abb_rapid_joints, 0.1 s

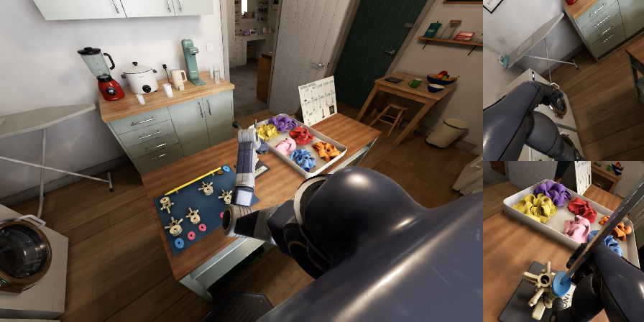R joints -2 41 44 79 -45 -72 52, 535 -507 976, 30 0 -95, 0 -100 0, 33, tips 15 13 109, 15 80 110, 6 44 74, -10 40 66, -21 39 59. L joints 66 91 -49 93 77 -97 22, 495 348 1273, 0 0 -100, -100 0 0, 96, tips 15 12 123, 21 -106 124, 4 -106 125, -13 -107 122, -28 -104 102. Torso joints 672. Base. Head -40 45. Camera 95 -52 1537, 54 -46 -70, -64 -76 0
T_ROB_R: MoveAbsJ [-1.6,41.2,44.0,78.9,-45.0,-71.6,51.6], vmax, fine, tool0;
T_ROB_R: g_MoveTo 33.4;
T_ROB_R: Set_thumb [15.2,13.4,109.2];
T_ROB_R: Set_index [15.3,80.0,110.2];
T_ROB_R: Set_middle [6.2,43.6,74.2];
T_ROB_R: Set_ring [-10.0,39.9,66.1];
T_ROB_R: Set_little [-21.1,39.4,59.5];
T_ROB_L: MoveAbsJ [65.8,91.1,-49.0,92.7,76.9,-97.2,21.5], vmax, fine, tool0;
T_ROB_L: g_MoveTo 96.0;
T_ROB_L: Set_thumb [15.1,12.0,123.1];
T_ROB_L: Set_index [21.1,-105.7,124.2];
T_ROB_L: Set_middle [4.0,-106.2,125.3];
T_ROB_L: Set_ring [-12.5,-106.9,121.5];
T_ROB_L: Set_little [-28.1,-104.4,102.2];
Set_torso [671.7];
Set_base [0.0,0.0,0.0];
Set_head [-40.1,44.6];

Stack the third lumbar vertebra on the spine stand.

T_ROB_R: MoveAbsJ [-3.9,39.2,44.4,87.1,-43.7,-76.7,48.5], vmax, fine, tool0;
T_ROB_R: g_MoveTo 33.1;
T_ROB_R: Set_thumb [15.1,13.5,109.2];
T_ROB_R: Set_index [14.6,80.4,110.0];
T_ROB_R: Set_middle [6.2,43.6,74.3];
T_ROB_R: Set_ring [-10.1,40.2,65.6];
T_ROB_R: Set_little [-20.8,39.5,59.5];
T_ROB_L: MoveAbsJ [65.8,91.1,-48.9,92.7,76.9,-97.2,21.5], vmax, fine, tool0;
Set_base [0.0,0.1,0.0];
Set_head [-40.0,44.6];
